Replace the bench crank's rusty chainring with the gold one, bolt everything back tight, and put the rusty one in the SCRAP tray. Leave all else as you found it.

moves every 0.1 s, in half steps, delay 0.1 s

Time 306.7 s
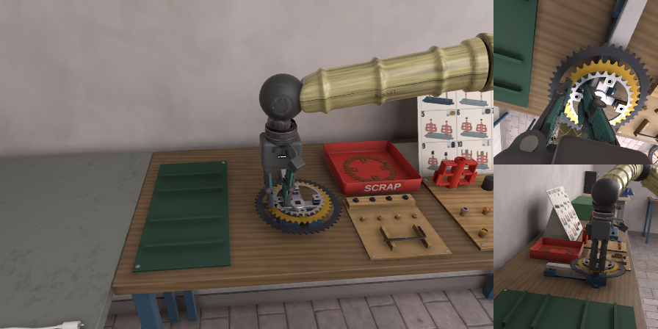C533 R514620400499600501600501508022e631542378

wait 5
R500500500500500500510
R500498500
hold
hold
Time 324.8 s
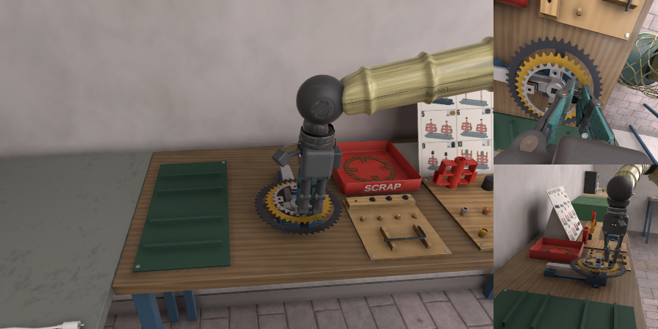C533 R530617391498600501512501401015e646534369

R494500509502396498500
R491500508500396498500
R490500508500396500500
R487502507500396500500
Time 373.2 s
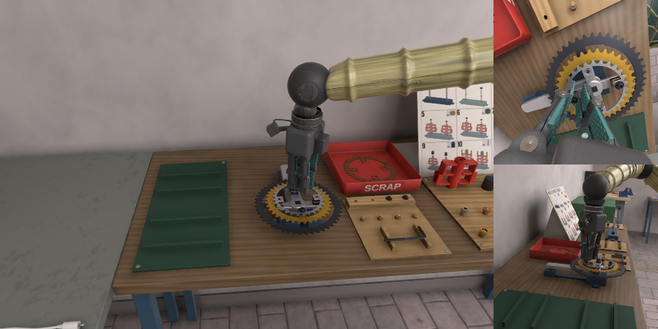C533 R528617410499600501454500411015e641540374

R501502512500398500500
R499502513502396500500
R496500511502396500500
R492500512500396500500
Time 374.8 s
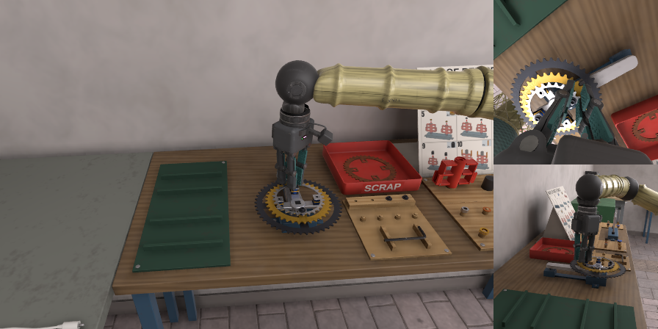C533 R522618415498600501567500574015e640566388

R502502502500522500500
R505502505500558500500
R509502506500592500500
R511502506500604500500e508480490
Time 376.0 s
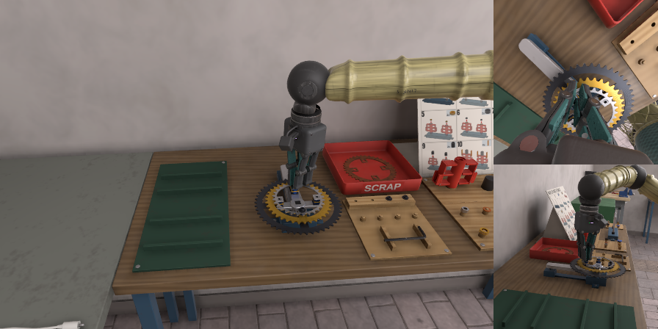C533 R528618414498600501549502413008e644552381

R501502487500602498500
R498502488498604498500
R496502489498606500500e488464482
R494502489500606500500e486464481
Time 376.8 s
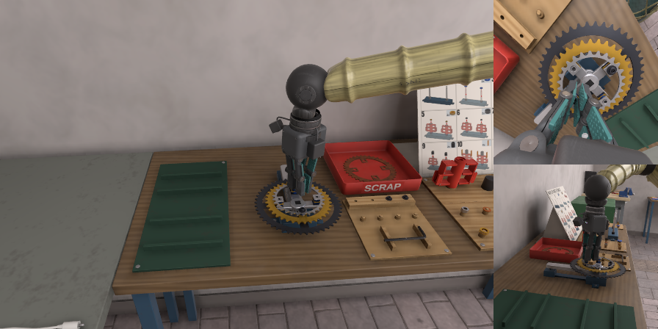C533 R526618409498600501412499452008e639535371

R491502498500562498500
R496502501500522498500
R500502500500504500500
hold
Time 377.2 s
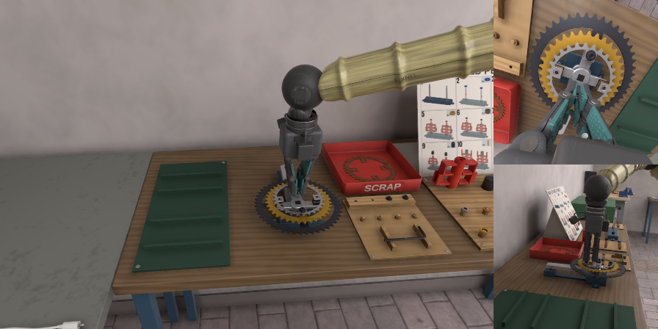C533 R525618408499600501401499488008e634529367

hold
R496502501500530500500
R492502502500560500500
R490502502500572500500
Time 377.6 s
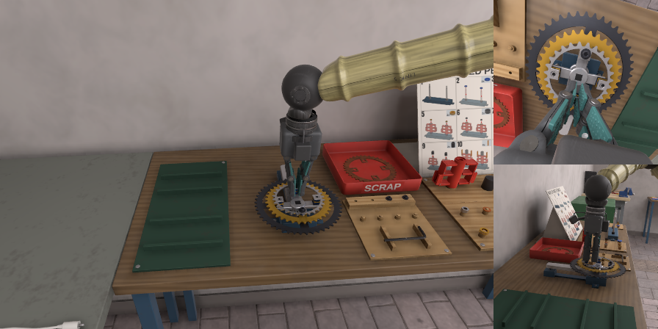C533 R524618408499600501400499504008e633528367

R490502502500574500500
R491502504498574500500
R491502506500574500500
R493502506500574500500
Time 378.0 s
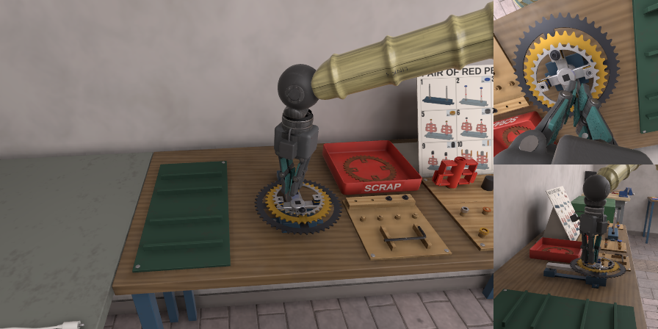C533 R522618409498600500417498556008e627521362

R493500506500570500500
R497500505500544500500
R498500502500516500500
hold
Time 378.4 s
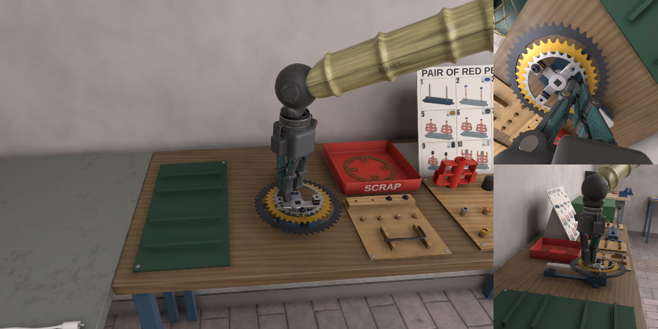C533 R521618410498600501445499584008e621516357

hold
R500500500500500500510
R500498500500500500506
hold
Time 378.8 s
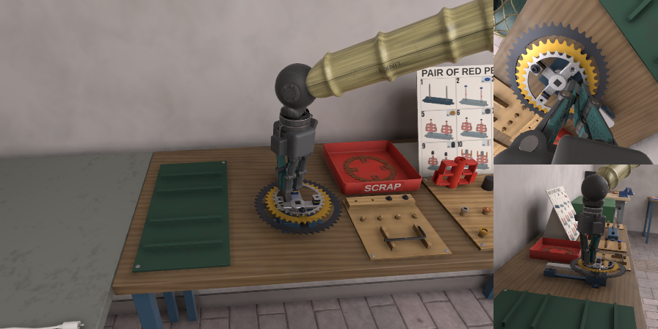C533 R521618410498600500446499584012e620516357

R500496498
R500482498500498500500
R504470499500492500500
R515476503502472500500
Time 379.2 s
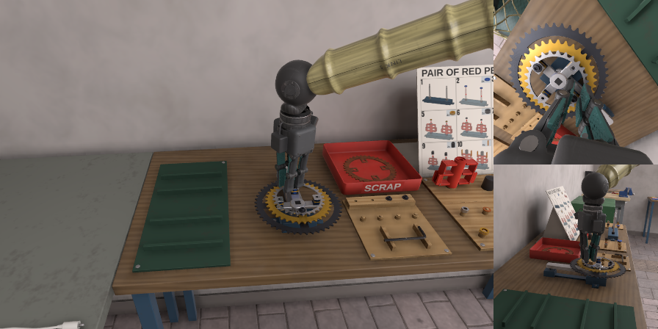C533 R521615410498600501445499583014e621515357

R526492505500448500500
R538502506500422498500
R549502508500404500500
R553500509500398500500
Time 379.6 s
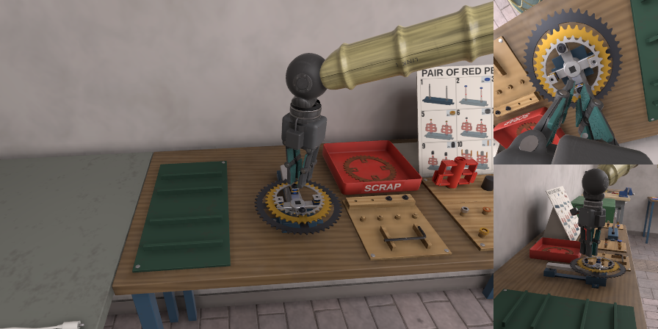C533 R528613411499600501413499550015e630519360

R555500509500396500500
R553500507500394500500
R553500507500394500500
R553500509502394498500
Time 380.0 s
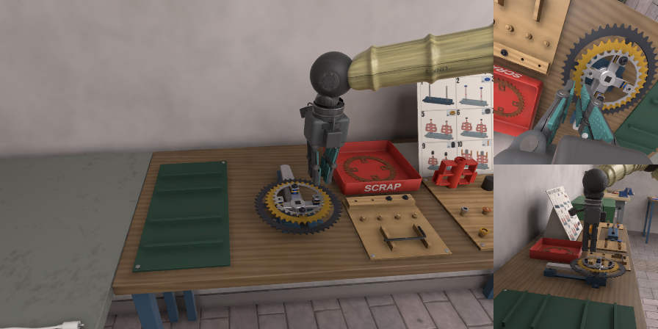C533 R540613413498600501404499473014e647531365

R551500510502396498500
R549498508500398498500
R551500508500398498500
R551502508500400500500
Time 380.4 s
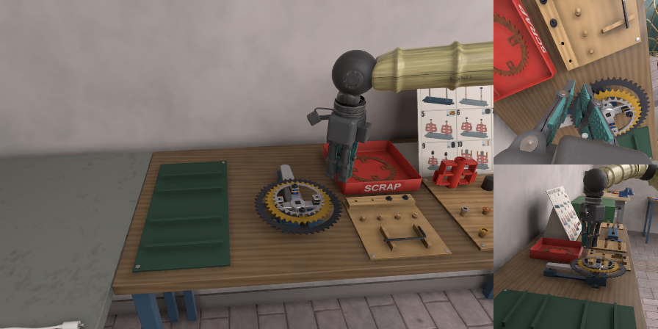C533 R552613415499600501451501413014e661541368

R549502508498402500500
R549500508500404498500
R547500508500404498500
R548498506500402500500
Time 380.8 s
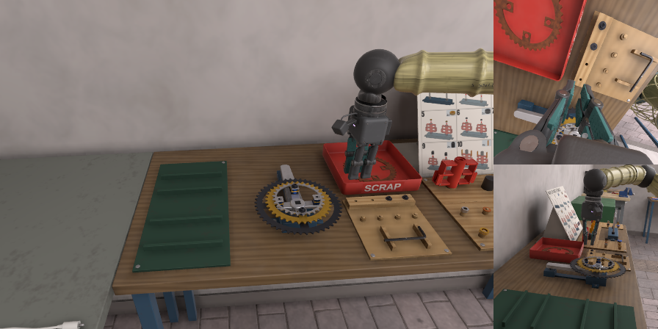C533 R563613417499600501523501403014e672551368

R549500508500402500500
R549500508500404500500
R546500506500404498500
R546500506500404498500
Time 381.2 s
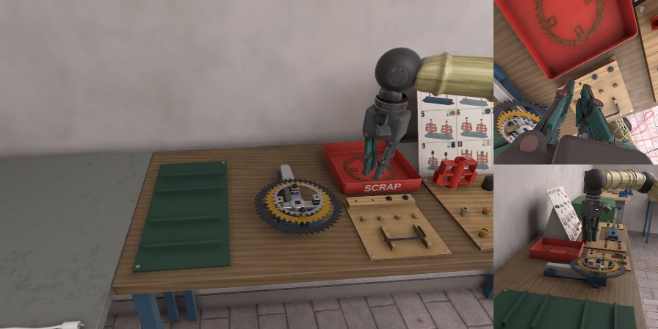C533 R574613419499600501582502443014e682559366

R544500507500412498500
R538504506500424500500
R525524503500448500500
R513544501500472500500e513530503
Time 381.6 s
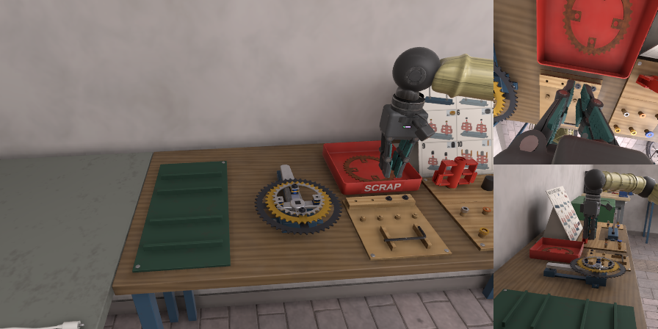C533 R583614420499600501600501501015e689565364

R502556502e508528507
R500554498e503522505
R500532498
hold
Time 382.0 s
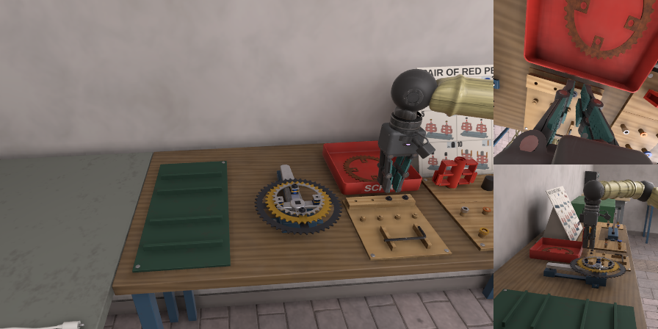C533 R584626420499600501600501509014e691571365

hold
hold
R498510500
R498520500
R500524500
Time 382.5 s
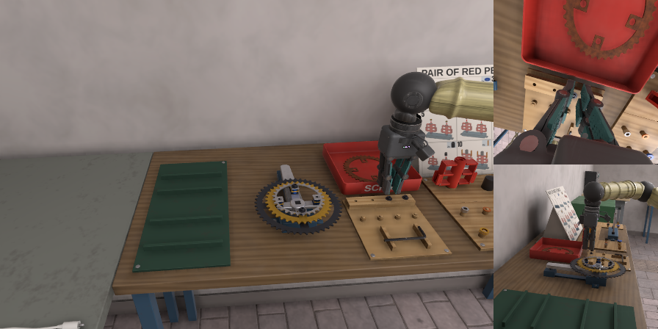C533 R584627420499600501600501508015e691572365

R500520500
R500512498
hold
hold
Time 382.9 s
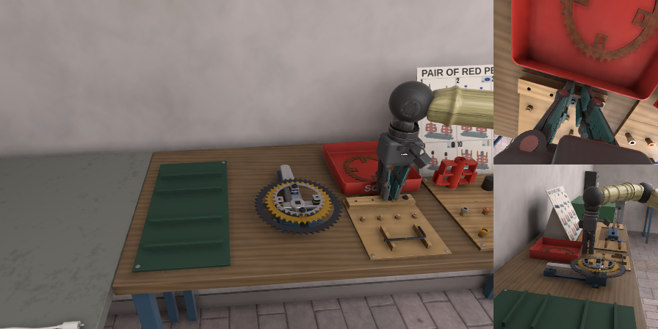C533 R584631420499600501600501508014e692573365

R498500500500500500485
hold
hold
R500500498
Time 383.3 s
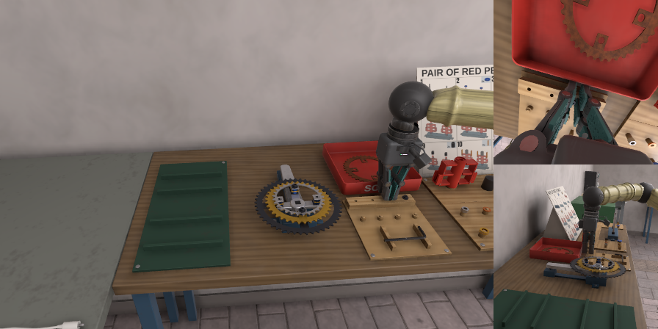C533 R584631420499600501600501508008e691573365

hold
hold
hold
R500480500
R500460500
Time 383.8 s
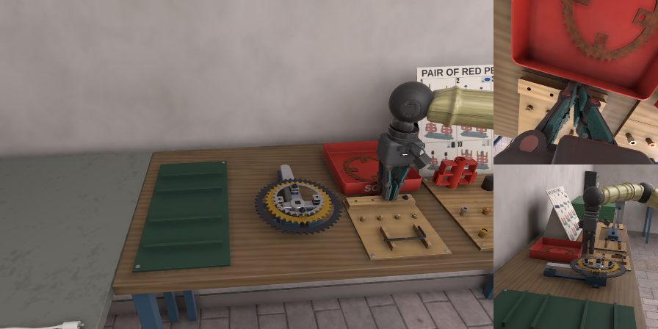C533 R584631420499600501600501508008e692573365

R498438498
R496426499
R487432497500496498500
R470448492500492498500
